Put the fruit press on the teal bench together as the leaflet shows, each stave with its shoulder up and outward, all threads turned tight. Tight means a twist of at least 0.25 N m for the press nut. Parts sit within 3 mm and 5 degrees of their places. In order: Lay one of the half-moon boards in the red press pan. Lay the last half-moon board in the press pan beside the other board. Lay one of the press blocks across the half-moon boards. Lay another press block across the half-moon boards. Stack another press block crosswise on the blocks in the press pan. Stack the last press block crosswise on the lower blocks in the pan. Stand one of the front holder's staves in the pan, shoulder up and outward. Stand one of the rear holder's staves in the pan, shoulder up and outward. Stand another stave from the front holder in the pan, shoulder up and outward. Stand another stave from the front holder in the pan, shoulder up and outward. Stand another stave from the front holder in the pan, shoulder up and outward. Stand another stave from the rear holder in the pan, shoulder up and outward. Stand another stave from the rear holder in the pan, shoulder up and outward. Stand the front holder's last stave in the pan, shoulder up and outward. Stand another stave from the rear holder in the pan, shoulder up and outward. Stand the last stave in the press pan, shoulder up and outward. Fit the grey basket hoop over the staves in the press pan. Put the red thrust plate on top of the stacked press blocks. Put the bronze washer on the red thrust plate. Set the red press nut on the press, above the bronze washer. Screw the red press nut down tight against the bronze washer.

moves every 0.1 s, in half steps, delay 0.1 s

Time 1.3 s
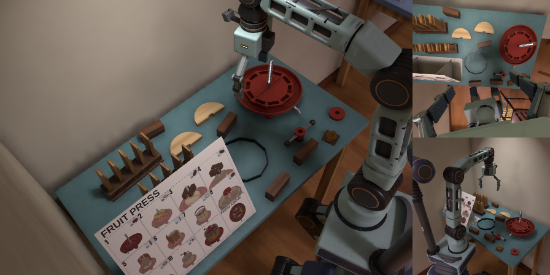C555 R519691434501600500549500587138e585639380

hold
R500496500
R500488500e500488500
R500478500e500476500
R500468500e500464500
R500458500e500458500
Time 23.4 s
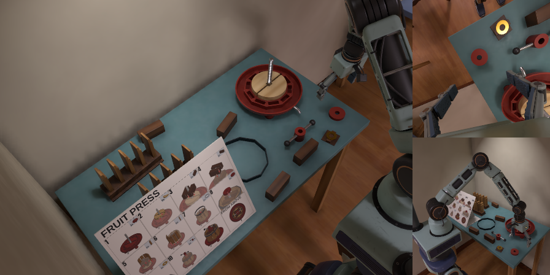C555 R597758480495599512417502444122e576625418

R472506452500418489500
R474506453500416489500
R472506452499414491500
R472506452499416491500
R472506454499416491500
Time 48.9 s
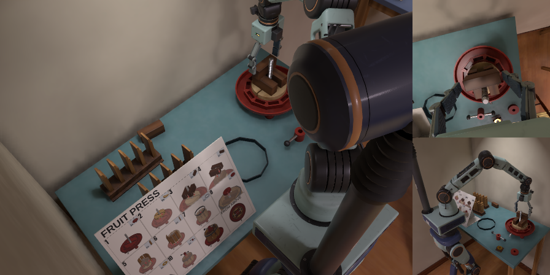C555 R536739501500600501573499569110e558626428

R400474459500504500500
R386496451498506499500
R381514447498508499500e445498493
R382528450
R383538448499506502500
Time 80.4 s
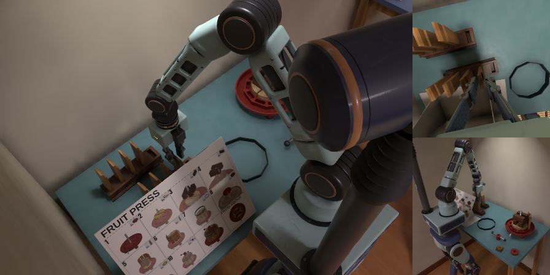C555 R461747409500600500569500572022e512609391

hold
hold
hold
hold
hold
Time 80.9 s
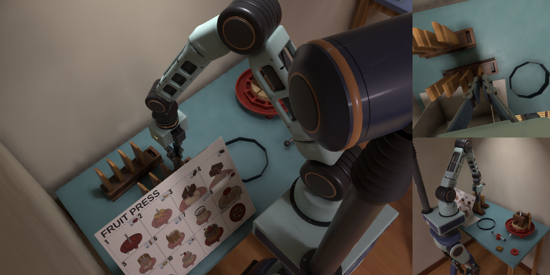C555 R461747409500600500569500572008e512609391

R500496500
R500472500
R499444502
R504420508498496499500
R512408521498492499500
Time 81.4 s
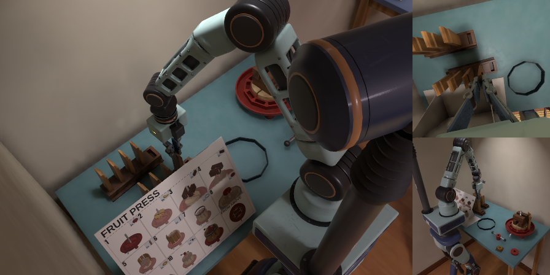C555 R461739410500600501569500572008e516606389

R527420550500480500500
R545444577500468500500
R558472601500458500500
R565494612500456500500
R568504615501454498500
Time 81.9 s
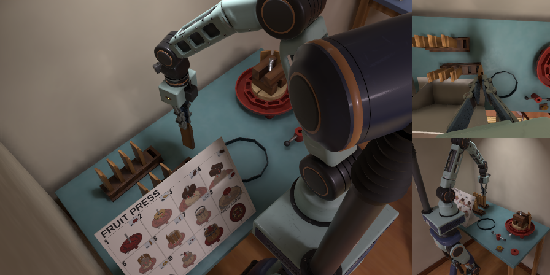C555 R472723428499600500548501588008e529600389

R566506614503452499500
R564506614502452501500
R568504615502452501500
R568504615502454501500
R566504614503454499500
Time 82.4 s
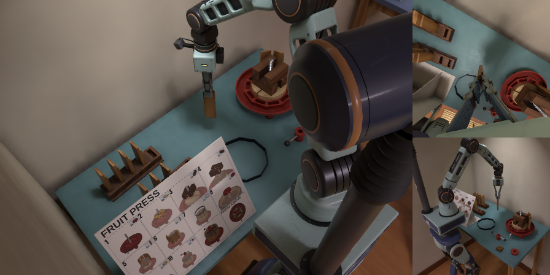C555 R490725459499600499505501600008e538605404

R566506614504452499500e540540561
R566506614504452501500
R566504612502454501500
R566504614503454499500
R566506614503452499500
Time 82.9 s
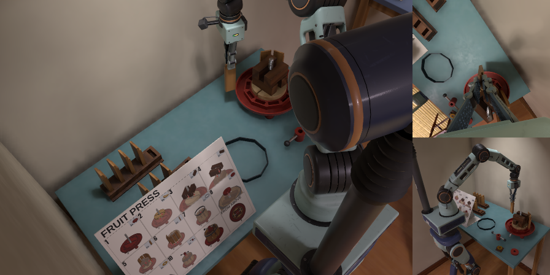C555 R508726490500600499462501593008e548617421

R564506607502454501500
R563514592504458501500
R560524570504466501500
R543528530503480499500
R525528496
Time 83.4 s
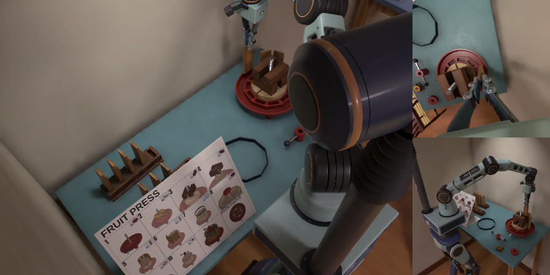C555 R524730513499600499432500573008e555636435

R509516486
hold
R500500500
hold
hold
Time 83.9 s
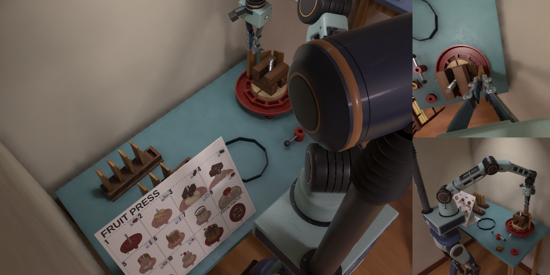C555 R527733512500600500431500572008e557635435

hold
R508500490
R514502484
R510506489
R503510497
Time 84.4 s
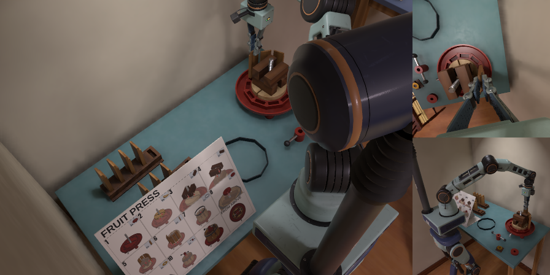C555 R528733510500600500431500572008e558633433

R500518500
R500522500
R501522498
R500520500
R500514500
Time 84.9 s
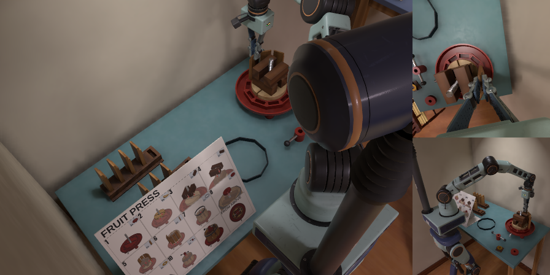C555 R528738509500600500431500572008e559635434

R500508500
hold
hold
hold
R500502500500500500510
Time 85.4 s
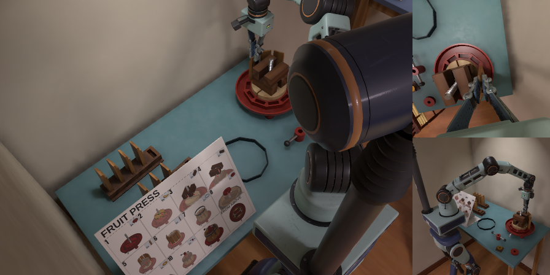C555 R529740510500600500431500572008e559636435

R500502500500500500505
hold
hold
R498494499
R497472497
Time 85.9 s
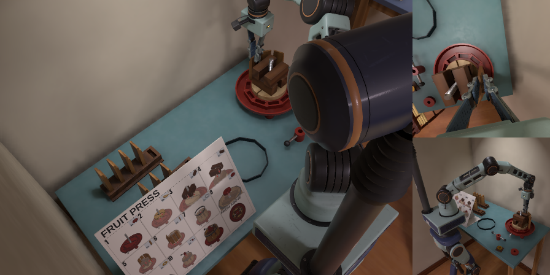C555 R529740509500600500431500572013e559636435

R491450488500504500500
R472450458500518500500
R448466425500530500500
R433484402500538500500
R430500393498542499500
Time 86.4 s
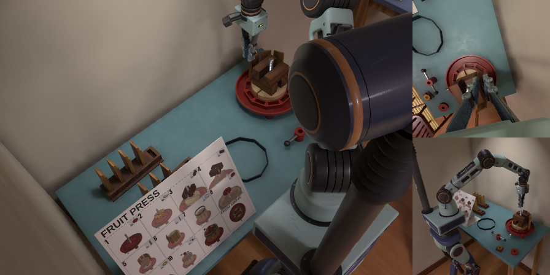C555 R520730498500600501443499582013e556625428

R427510387497544501500
R428510392497544501500
R427510389497544501500
R427510389498544499500
R428512390498544499500e458474458
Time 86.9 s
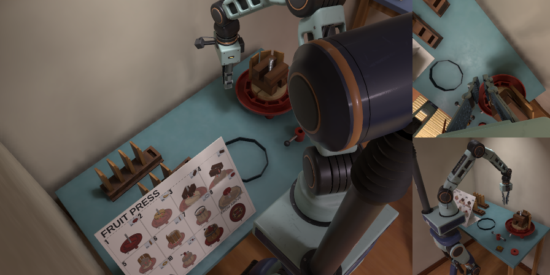C555 R501732468499600501481499598013e545611414

R428510392497544501500
R428510392497544501500
R428510392498542499500
R425512387498544499500
R427512389497544501500
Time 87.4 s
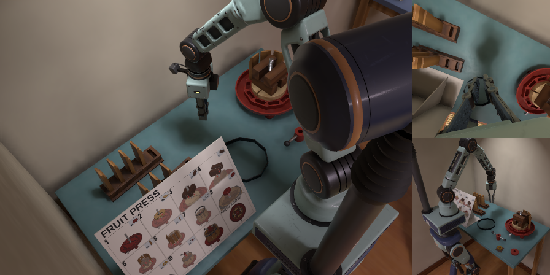C555 R481735439500600501522499598013e532605401

R428510392497544501500
R428510392498544499500
R430510393498542499500
R432510398497540501500
R448508420499532502500
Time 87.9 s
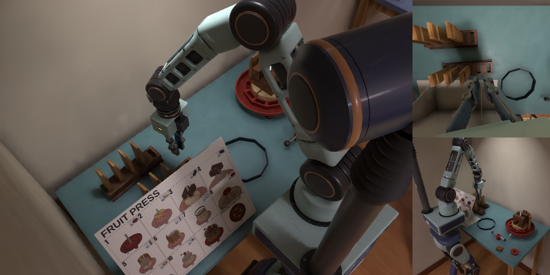C555 R463738412500600500555499583013e518604388

R466506446500522500500
R482502473
R493500491497504501500
R500500500
hold
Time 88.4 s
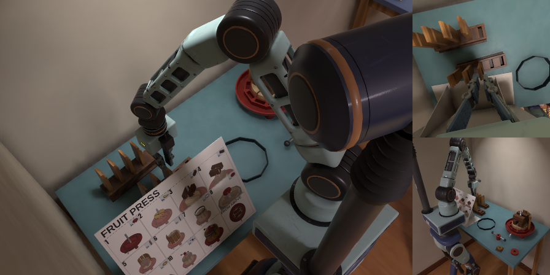C555 R455739399500600500570500572013e512605382

R500502500500500500509
R500516500
R500530500
R500534500
R499530502
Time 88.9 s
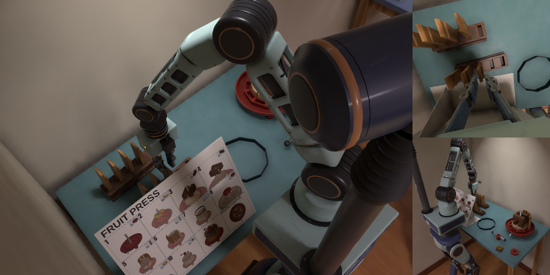C555 R455744399500600500570500572022e510607383

R499518502
hold
hold
hold
R500500500500500500478
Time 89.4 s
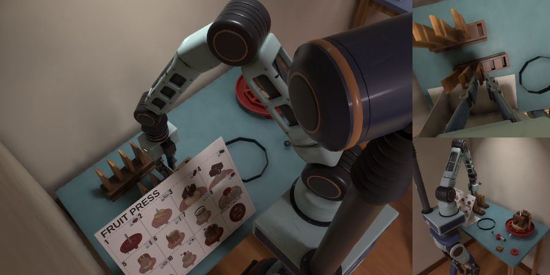C555 R455747399500600500570500572022e508609384

hold
hold
hold
hold
hold
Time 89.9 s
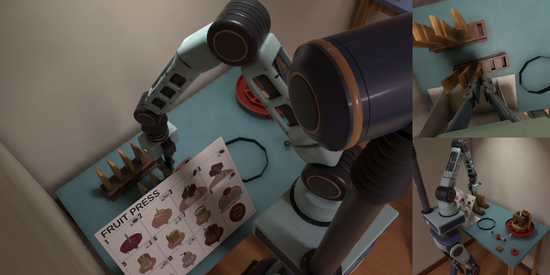C555 R455747399500600500570500572008e508609384

R500486500
R500460500
R502432505500496500500
R507412511500492500500
R518412532500482500500
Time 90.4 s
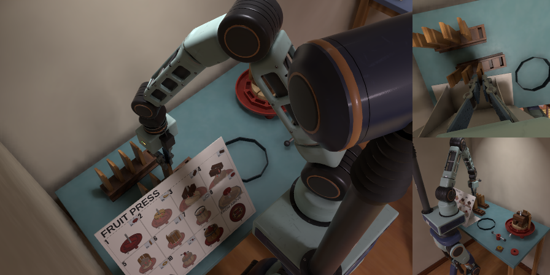C555 R455737400500600500568500573008e512605382

R535428563500464500500
R552458588500448500500
R560486606500440500500
R563500611501436498500
R564506614503432499500
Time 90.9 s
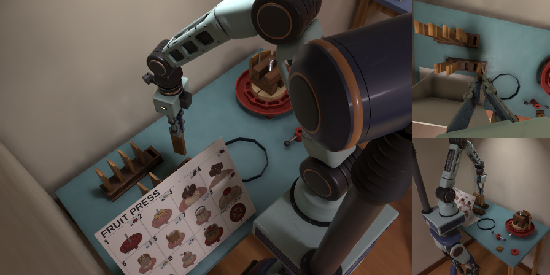C555 R467724421499600499532501595008e527599386

R565506612503432499500
R566504612502432501500
R565504612502432501500
R565504612502432501500
R565504610503434499500
